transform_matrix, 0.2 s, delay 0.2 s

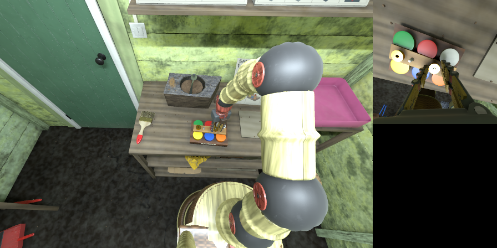R 508 29 882, 0 0 -100, 31 -95 0, 38. Base. Head 2 60. Camera 44 194 1719, 50 1 -86, 3 -100 0
matrix: 0.949 0.314 0.003 0.508 0.314 -0.949 0.000 0.029 0.003 0.001 -1.000 0.882; gripper: 0.038
base: 0.000 0.000 0.000
head: 0.030 1.040

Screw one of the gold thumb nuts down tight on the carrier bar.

matrix: 0.683 0.731 0.001 0.508 0.731 -0.683 -0.001 0.030 0.000 0.001 -1.000 0.882
